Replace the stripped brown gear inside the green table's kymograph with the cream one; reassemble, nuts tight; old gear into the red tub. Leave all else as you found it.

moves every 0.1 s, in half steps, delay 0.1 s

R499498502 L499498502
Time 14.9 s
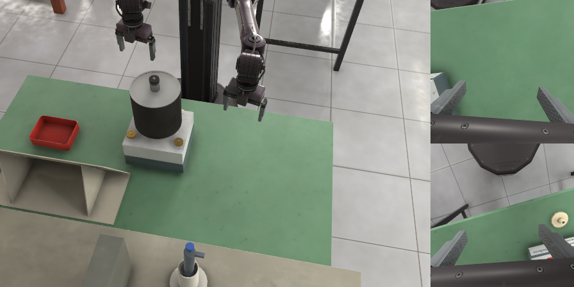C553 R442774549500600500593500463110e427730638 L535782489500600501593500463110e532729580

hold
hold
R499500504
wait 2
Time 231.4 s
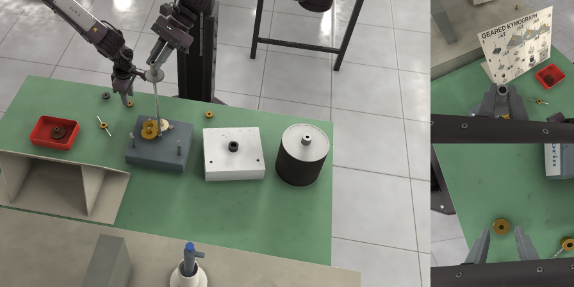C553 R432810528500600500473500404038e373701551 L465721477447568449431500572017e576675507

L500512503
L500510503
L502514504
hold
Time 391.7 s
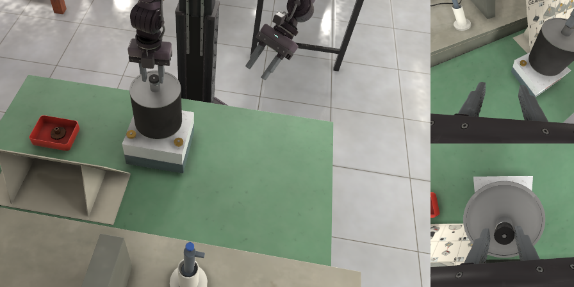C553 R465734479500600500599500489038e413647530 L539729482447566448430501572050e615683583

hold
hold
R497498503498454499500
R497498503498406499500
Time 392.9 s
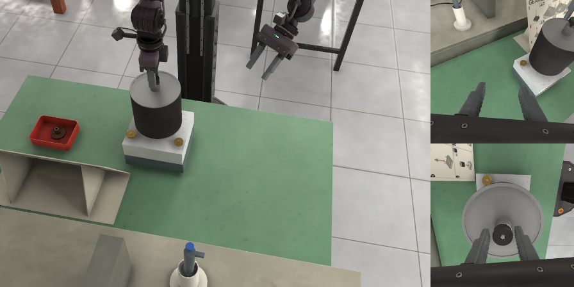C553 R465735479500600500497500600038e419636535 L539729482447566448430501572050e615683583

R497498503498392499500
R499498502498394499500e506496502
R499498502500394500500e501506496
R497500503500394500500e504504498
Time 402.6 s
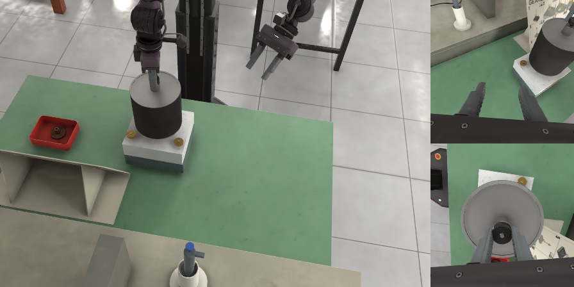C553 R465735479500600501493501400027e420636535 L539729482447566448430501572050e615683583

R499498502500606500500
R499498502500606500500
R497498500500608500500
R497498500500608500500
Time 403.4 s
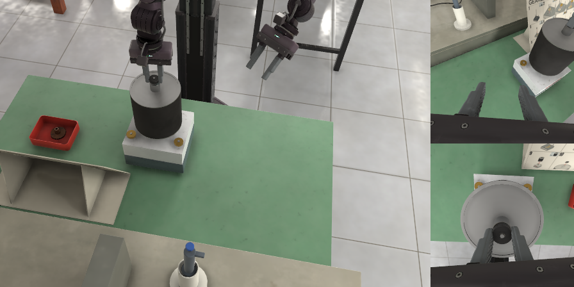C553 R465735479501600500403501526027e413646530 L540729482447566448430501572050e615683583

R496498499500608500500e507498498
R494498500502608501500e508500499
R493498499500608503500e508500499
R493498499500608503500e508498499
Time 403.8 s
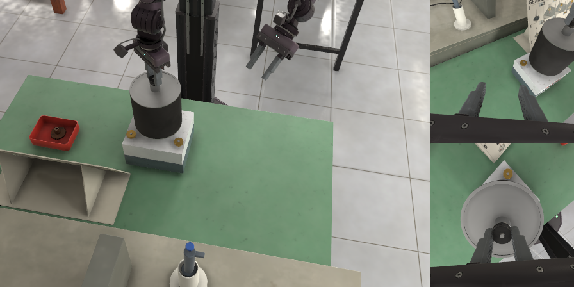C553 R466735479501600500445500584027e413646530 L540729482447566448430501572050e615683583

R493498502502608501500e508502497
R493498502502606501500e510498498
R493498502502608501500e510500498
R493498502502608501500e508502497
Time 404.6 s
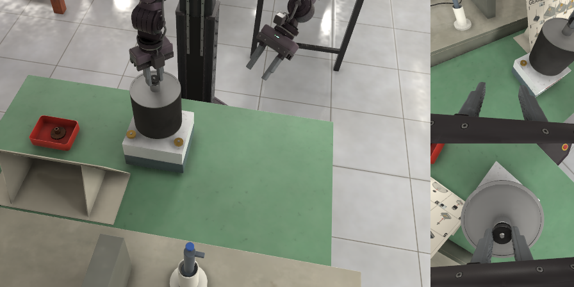C553 R466735478501600499589500546027e413646530 L539729482447566448430501572050e615683583

R493498505502600501511e502516491
R495498506500560500500e501512493
R496498505501520498500
hold
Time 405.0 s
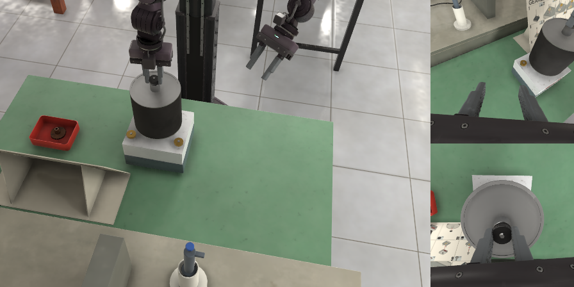C553 R465735478500600500599499490027e412648529 L539729482447566448430501572050e615683583

hold
hold
hold
hold
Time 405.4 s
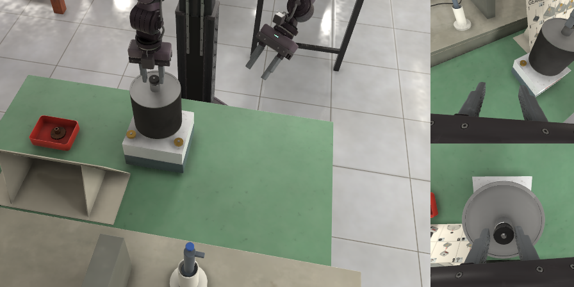C553 R465735479501600500599499490038e412648529 L539729482447566448430501572050e615683583

hold
hold
R496500505500456500500
R497498503499414502500
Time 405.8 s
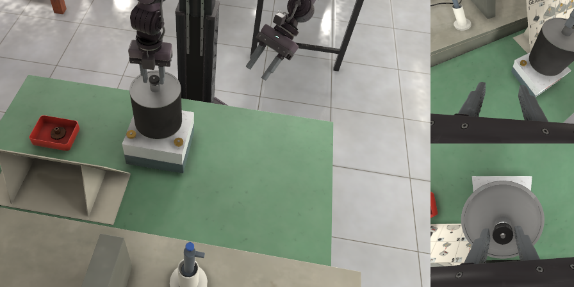C553 R465735478501600500600499495038e412648529 L539729482447566448430501572050e615683583

R499498504499400502500e522474508
R499500504500398500500
R499498504500400500500
R497498503500400500500e522476511
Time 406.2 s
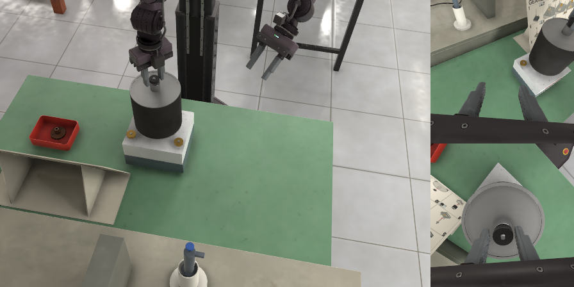C553 R465735479500600500575500566038e415643531 L539729482447566448430501572050e615683583

R497498503500398500500
R497498503500398500500
R497498503500400500500e523476510
R497498503500400500500
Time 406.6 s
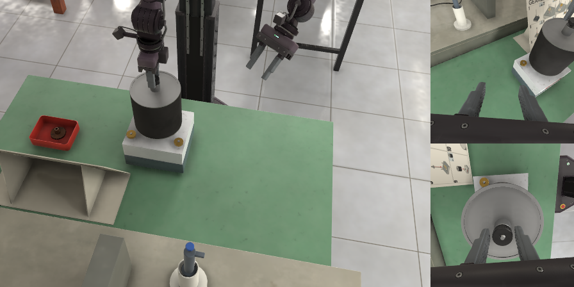C553 R465735479499600500506500600038e418638534 L539729482447566448430501572050e615683583

R497498503500400500500
R499500504500398500500e513492506
R499498502498398499500e504500501
R499498502500400500500e501504498
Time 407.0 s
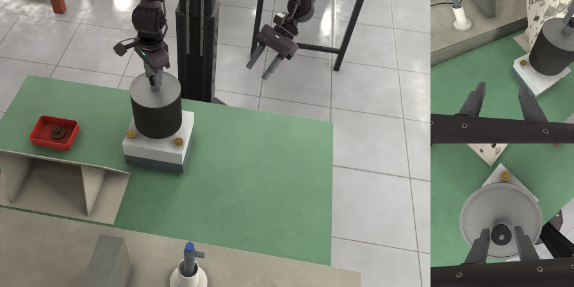C553 R465735479499600500434499575038e422634536 L539729482447566448430501572050e615683583

R497498503500400500500e503502497
R497500503501400498500e503502497
R497498503500400500500e503504497
R497498503500398500500e501506496
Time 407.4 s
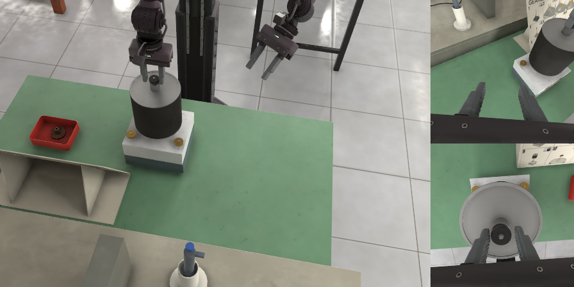C553 R465735479499600500400499507038e422633536 L539729482447566448430501572050e615683583

R499498504500398500500e503502497
R500500503500398500500e506500500
R499500502501398498500e506500500
R497498503501400498500e506500500
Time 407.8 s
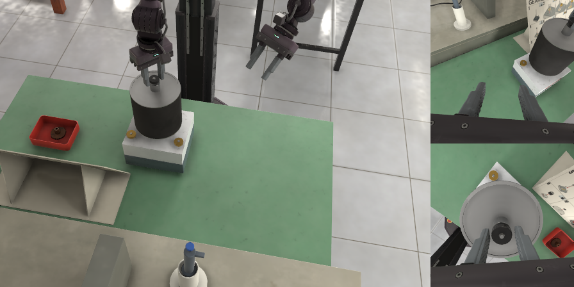C553 R465735479500600500432500427038e422633536 L539729482447566448430501572050e615683583

R497498503500400500500e504500498
R499500504500406500500e501506496
R499500504500442500500
R497498503
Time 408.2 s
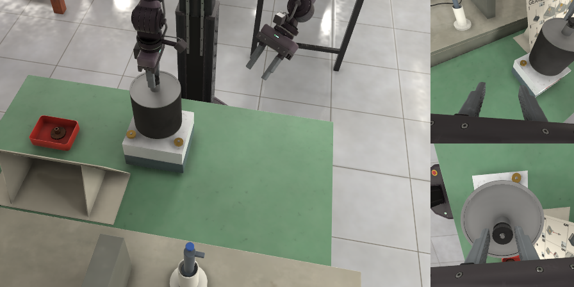C553 R465735479500600500486500401038e422633537 L539729482447566448430501572050e615683583

R497498503500498500500
R497498503500500500478
hold
hold
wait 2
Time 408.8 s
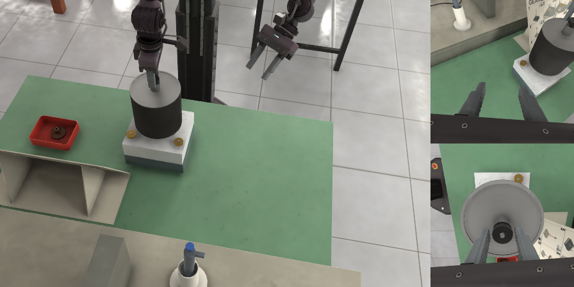C553 R465735479499600500490500401038e422633537 L539729482447566448430501572050e615683583

hold
hold
hold
R499500504500546500500
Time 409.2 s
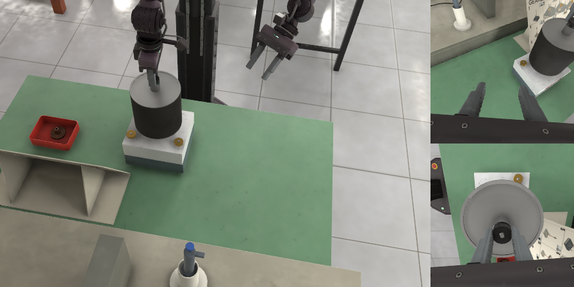C553 R465735479499600500490500401027e422633537 L539729482447566448430501572050e615683583

R500500503500592500500
R500500503498606499500
R499500502498606499500
R499500502500606500500
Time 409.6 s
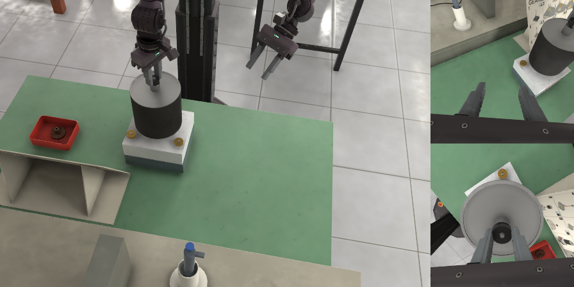C553 R465735479500600500431500427027e419637534 L539729482447566448430501572050e615683583

R499500502500608500500
R497500500498608499500
R497500500497606500500
R497500500499606502500e495520490
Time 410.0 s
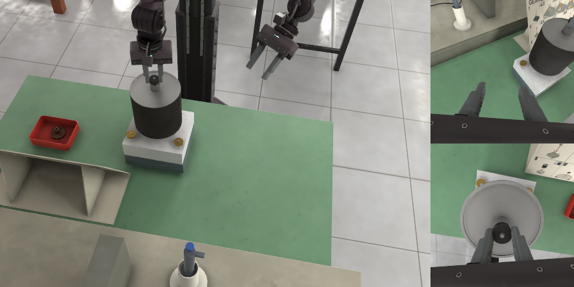C553 R465735479500600500400500501027e414644531 L539729482447566448430501572050e615683583

R496500499500608500500e501508496
R494500500499608502500e506500500
R494500500499606502500e504502498
R493500502499606502500e506498500
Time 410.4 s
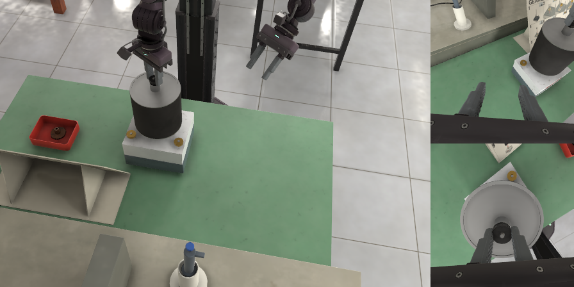C553 R466735479500600500433500574027e413646530 L540729482447566448430501572050e615683583

R493500502499608502500e504500498
R493500502499608502500e504502498
R492500503499606502500e506498500
R492500503500608500500e504502498
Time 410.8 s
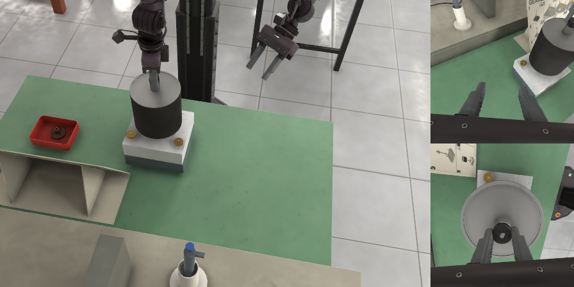C553 R466735479500600500509500600027e413646530 L539729482447566448430501572050e615683583

R493500505500610500500e507500498
R496500505499610502500e508502497
R497500503500610500500e508502497
R499500502500610500500
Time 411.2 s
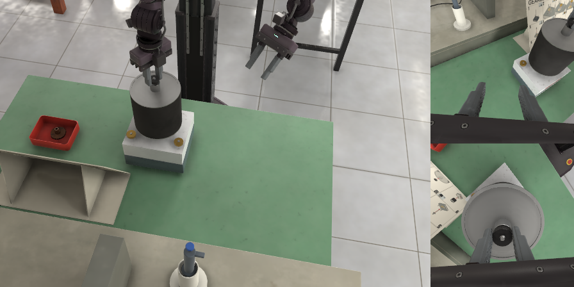C553 R465735479500600500579501562028e413646530 L539729482447566448430501572050e615683583

R497500500500602500500e504506495
R497500500500566500500
hold
hold
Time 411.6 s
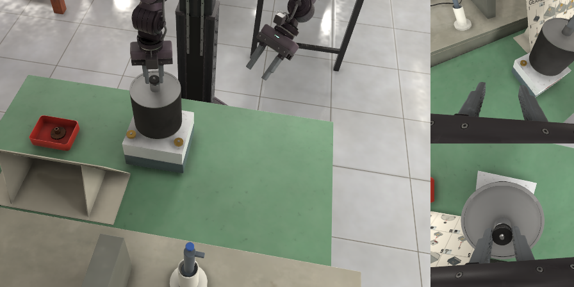C553 R465735479499600500600501508029e413646530 L539729482447566448430501572050e615683583

hold
R495500503500522500500
R495500503500538500500
R496500502500526500500
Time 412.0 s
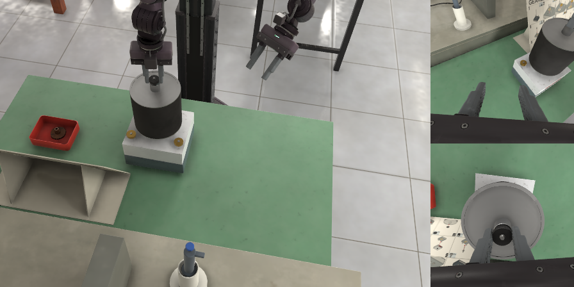C553 R465735479500600500600500493028e413648529 L540729482447566448430501572050e615683583

hold
hold
R496500502499500502510
hold
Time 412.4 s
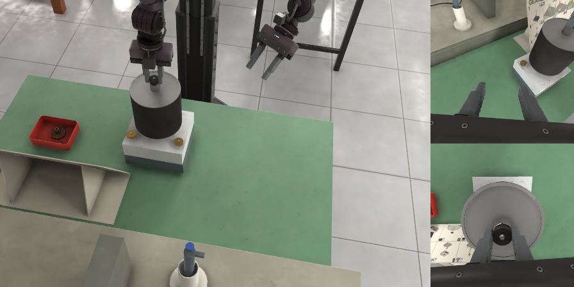C553 R465735479500600500599500489028e413648529 L539729482447566448430501572050e615683583

hold
hold
hold
R497498503
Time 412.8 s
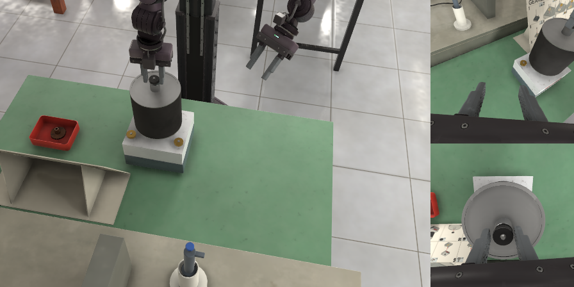C553 R465736479499600500599501489038e413648529 L539729482447566448430501572050e615683583

hold
hold
hold
hold
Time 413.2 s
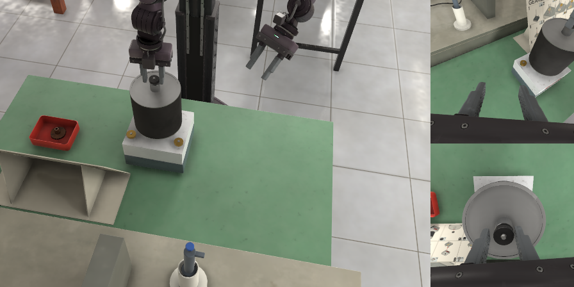C553 R465735479499600500599501490038e413648529 L539729482447566448430501572050e615683583

hold
R497476503e506486505
R499452504e509470514
R499434504e514456523
R493428508500500497500e508452528
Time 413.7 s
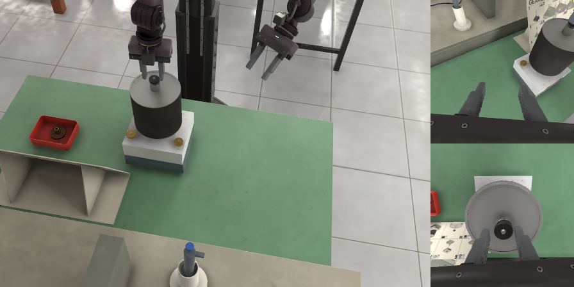C553 R465729479499600500599501490038e414642532 L539729482447567448430501572050e615683583

R470438516494500495500
R444456525489500491500
R423480531488500487500
R412496535486500485500e388512559
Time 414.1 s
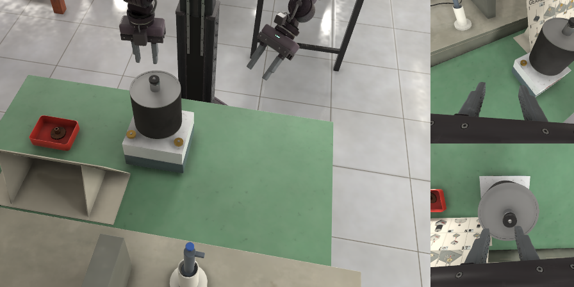C553 R459717482503600495599496490038e405636539 L540729482447566448430500572050e615683583

R412504537485500487500e391520570
R416504538485500487500e398530575
R419502538485500487500e401546581
R419502535485500487500
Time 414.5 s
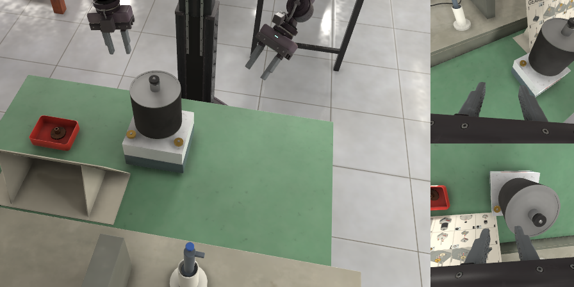C553 R440717489514598483598485491038e379641556 L539729482447566448430501572050e615683583

R424504532486500488500
R437502527489500491500
R456502520492500493500
R473500513495502496500
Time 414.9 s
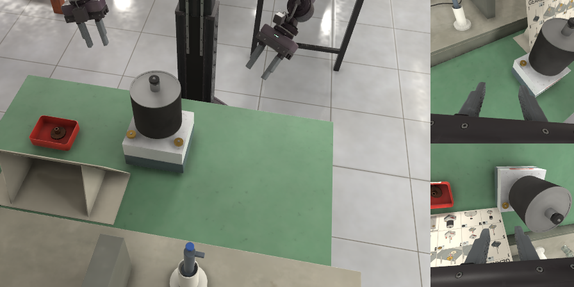C553 R424718497522594473597475493038e363653575 L539729482447566448430501572050e615683583

R488498508
R497498503500500500500
hold
hold
